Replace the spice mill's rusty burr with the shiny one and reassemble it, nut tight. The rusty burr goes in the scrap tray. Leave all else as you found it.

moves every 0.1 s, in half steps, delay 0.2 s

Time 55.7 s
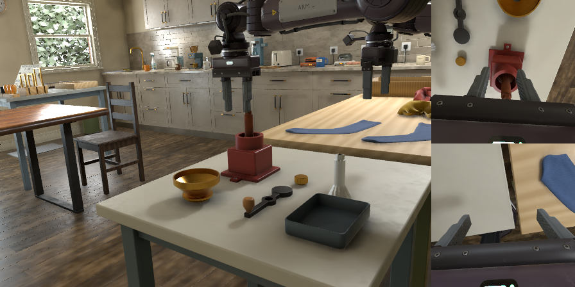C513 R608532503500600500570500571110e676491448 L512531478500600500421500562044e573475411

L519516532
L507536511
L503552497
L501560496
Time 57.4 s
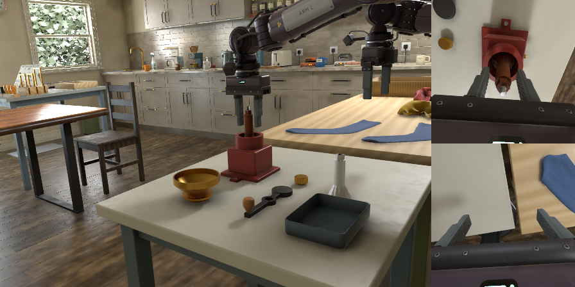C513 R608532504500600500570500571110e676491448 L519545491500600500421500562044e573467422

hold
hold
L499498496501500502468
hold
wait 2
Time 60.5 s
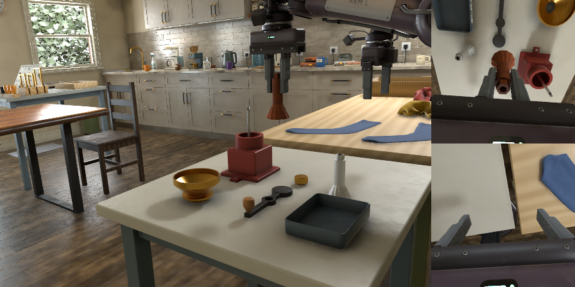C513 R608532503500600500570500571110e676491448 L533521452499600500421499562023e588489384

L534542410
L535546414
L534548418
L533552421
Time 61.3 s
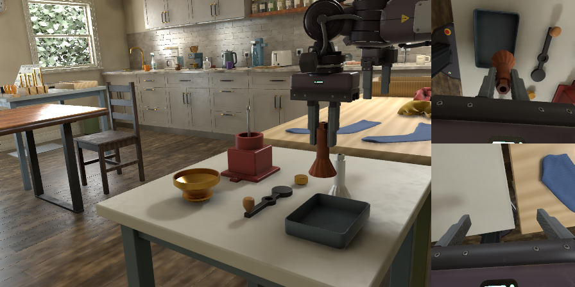C513 R608532503500600500570500571110e676491449 L547543415499600500421499562023e619488360

L501520498
L502504499
hold
hold
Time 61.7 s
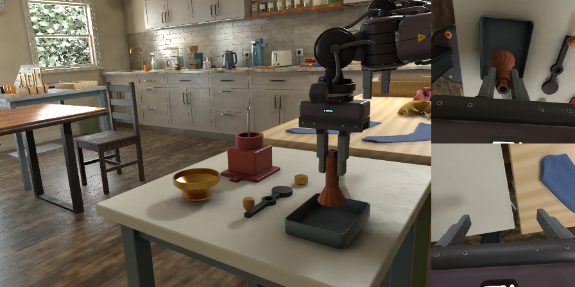C513 R608532504500600500570500571110e676491449 L549553410500600500421500562023e624487361

hold
hold
L501496502
hold
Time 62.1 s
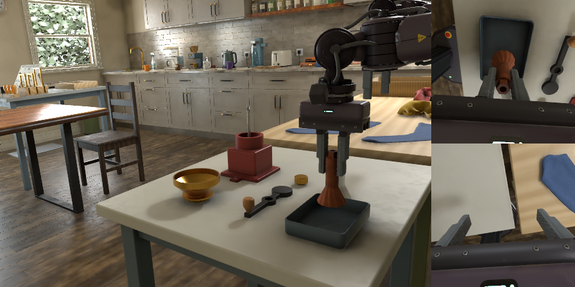C513 R608532503500600500570500571110e676491449 L549553410500600500421500562023e624487361

L502498501
hold
hold
hold
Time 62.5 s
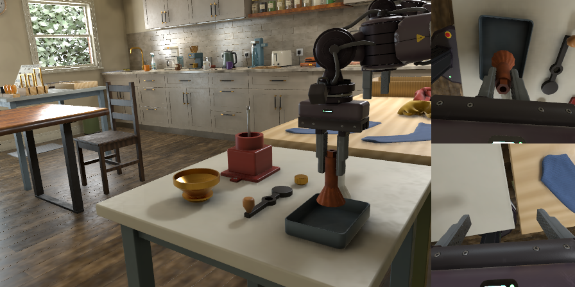C513 R608532503500600500570500571110e676491449 L549553411500600500421500562023e624487361

L502510499
L502526499499500498500
L502532499
L500532500
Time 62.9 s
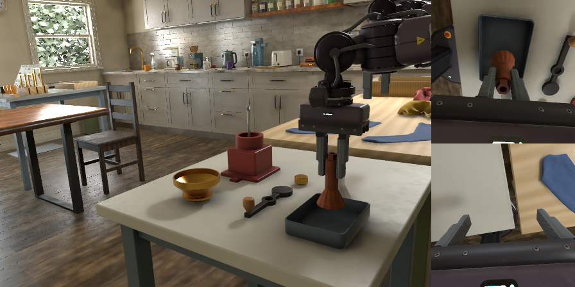C513 R608532503500600500570500571110e676491449 L549555411500600500421500562023e624487362

L502526499
L504518499500500500521
hold
hold
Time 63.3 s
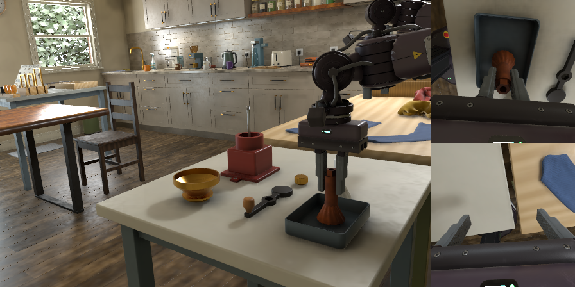C513 R608532503500600500570500571110e676491449 L549562411501600500421501562023e624488365

L501498498
hold
hold
L502496499
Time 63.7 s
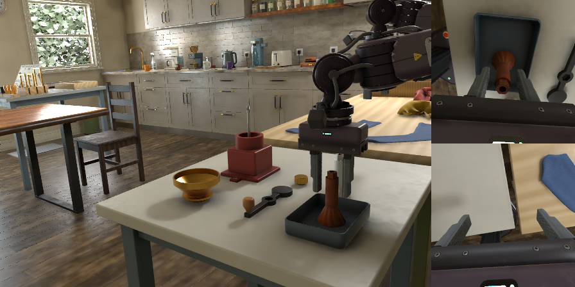C513 R608532503500600500570500571110e676491449 L549562410501600500421501562044e624488366

L502480499
L502460499
L502442499
L502432501
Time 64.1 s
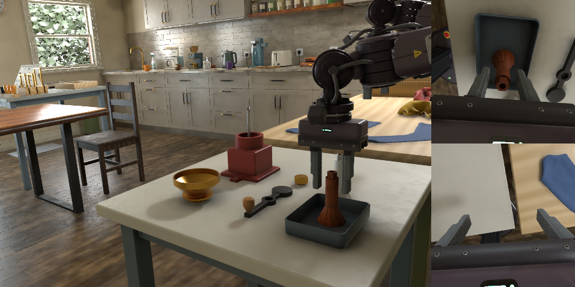C513 R608532504500600500570500571110e676491449 L549560411501600500421501562044e624488365

L510434516
L517442535
L528456557
L535470578
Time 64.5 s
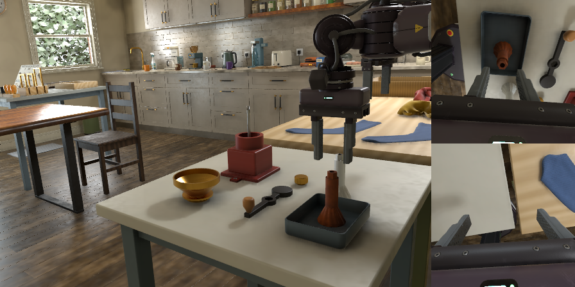C513 R608532503500600500570500571110e676491449 L551546413500600500421500562044e622487359

L540484587501500502500
L540496587
L537510575
L530520560
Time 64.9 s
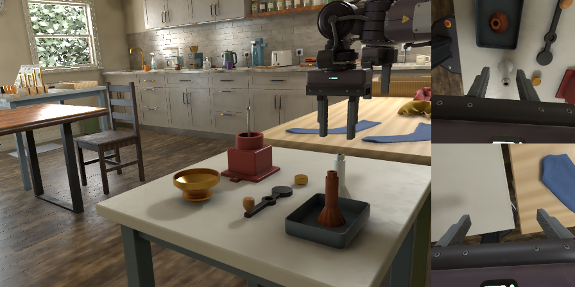C513 R608532503500600500570500571110e676491449 L558540430499600499421500562044e611489357

L518526537
L508526514
L505516503
hold
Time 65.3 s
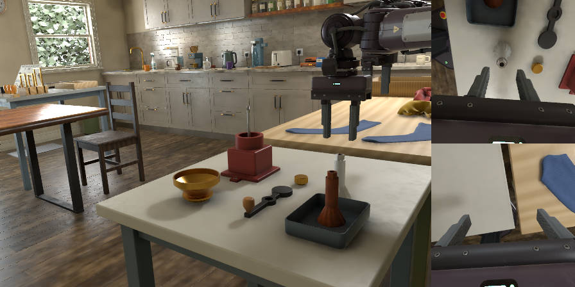C513 R608532504500600500570500571110e676491449 L563545442500600499421500562044e605490363

hold
hold
L500520494
L499542490
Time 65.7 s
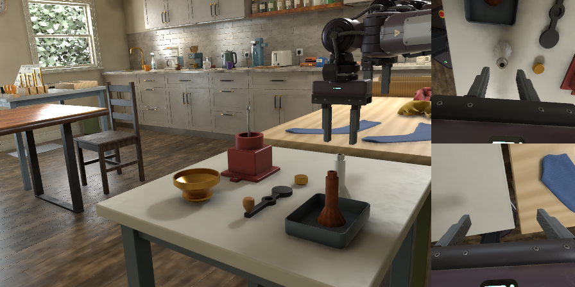C513 R608532503500600500570500571110e676491449 L563547442500600500421500562044e606491364

L500554494
L501556498502500499500
L501552498
L501542498500500500500
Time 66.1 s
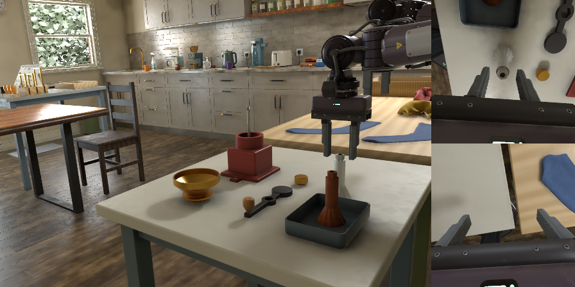C513 R608532503500600500570500571110e676491449 L563556441500600500421500562044e610491365

L502522499
hold
hold
L501498498500500500468
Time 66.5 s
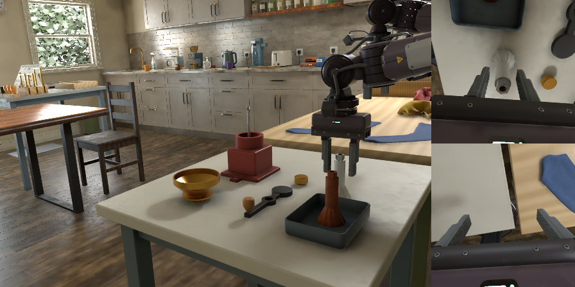C513 R608532504500600500570500571110e676491449 L563564441500600500421500562044e613491369

hold
hold
hold
hold
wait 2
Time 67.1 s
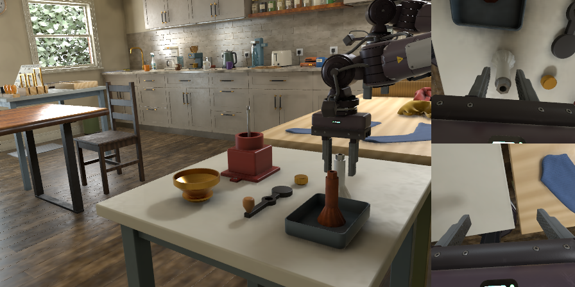C513 R608532503500600500570500571110e676491449 L563564441500600500421500562034e613491369

hold
hold
hold
L499480498
L498456501
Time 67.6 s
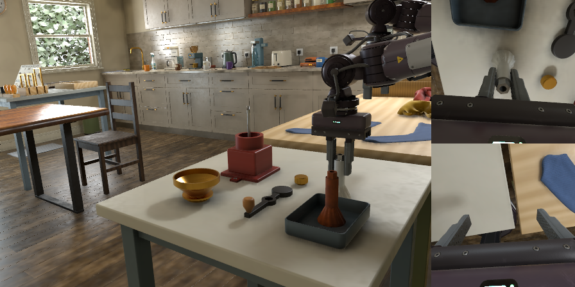C513 R608532503500600500570500571110e676491449 L563564441500600500421500562023e613491369

L488434516500504500500
L477418529500508500500
L464416543500510500500
L458422551501510502500
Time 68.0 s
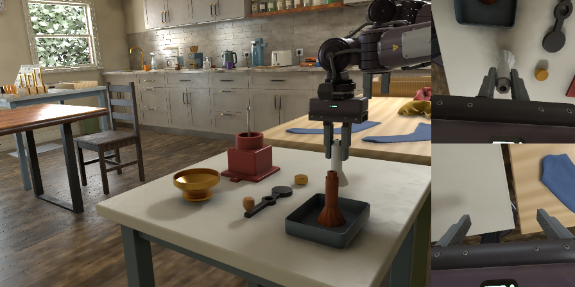C513 R608532503500600500570500571110e676491449 L561553443500600500423500563023e610491368

L453426556501508502500
L451430557500510500500
L451434558502510499500e459492573
L449436559502508499500e462486574
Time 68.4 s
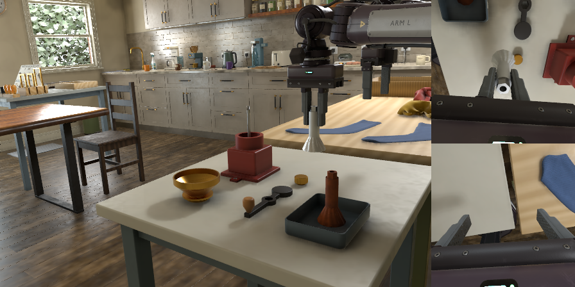C513 R608532504500600500570500571110e676491449 L551537454500600500427500569023e598491376

L448438561501510502500
L447440564501510502500
L447444564502508499500
L445448564502510499500
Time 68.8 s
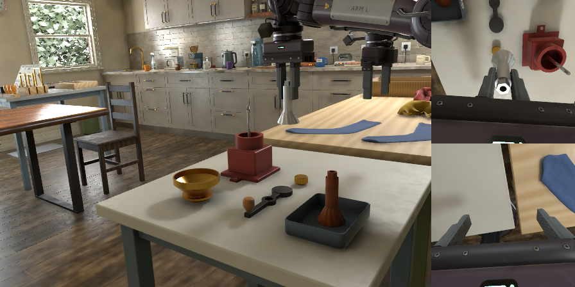C513 R608532503500600500570500571110e676491448 L539524468500600500433500574023e588488392

L443452565501510502500
L445460564501508502500
L452476554501508502500
L465494540
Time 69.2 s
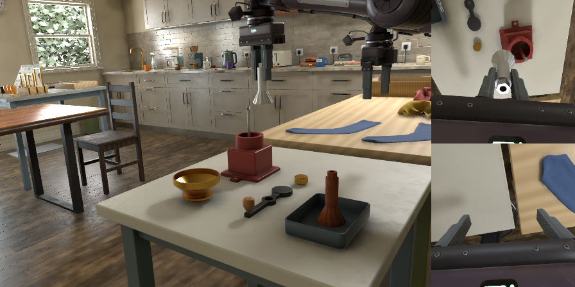C513 R608532504500600500570500571110e676491448 L526513483500600500438501579023e578479408

L481510522502502501500
L495520505
L503514495
L503502495500500500500
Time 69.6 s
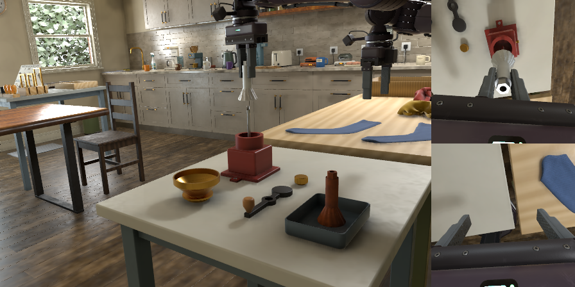C513 R608532504500600500570500571110e676491448 L519514491500600500441500581023e572470418

hold
hold
hold
L503500497500502500500
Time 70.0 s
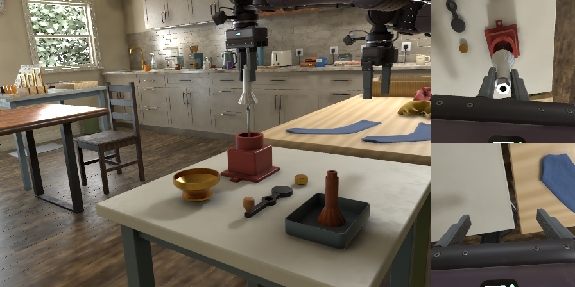C513 R608532503500600500570500571110e676491448 L519515491500600500441500581023e573470418

L503506497
L503510497
L501512498
L501512498
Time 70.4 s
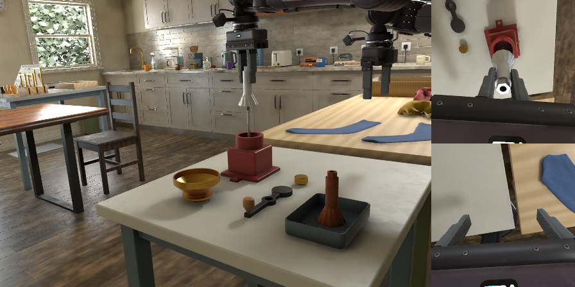C513 R608532504500600500570500571110e676491448 L519517491500600500442500581023e573470418

hold
hold
hold
hold
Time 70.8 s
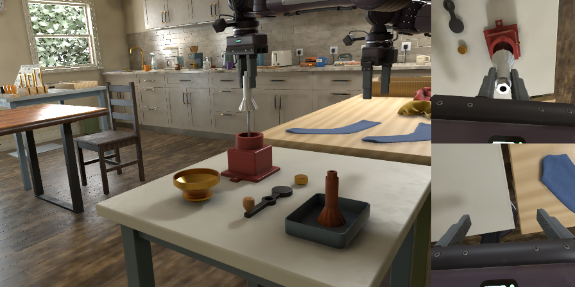C513 R608532504500600500570500571110e676491448 L519519491500600500442500581023e573470418

hold
L503496495
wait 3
L501512498
L501532498
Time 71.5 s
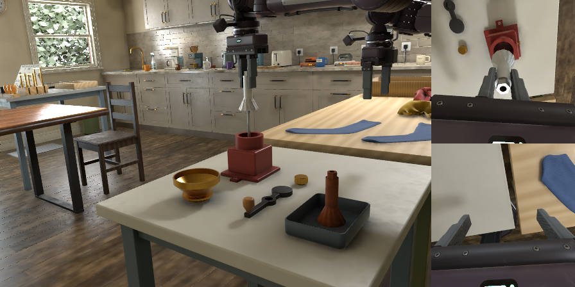C513 R608532504500600500570500571110e676491448 L519519491500600500442500581023e573471417

L501548498
L501556498
L504558499
L504556499
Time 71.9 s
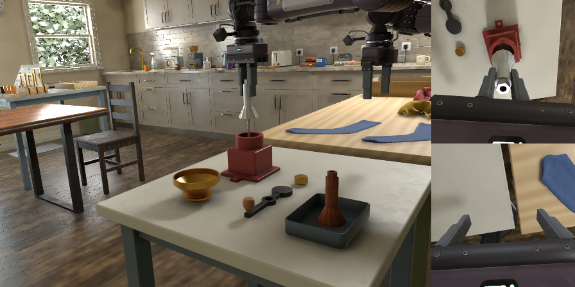C513 R608532504500600500570500571110e676491448 L519526491500600500442500581023e574471418

L503548497
L503540497
L501528498
L503516497
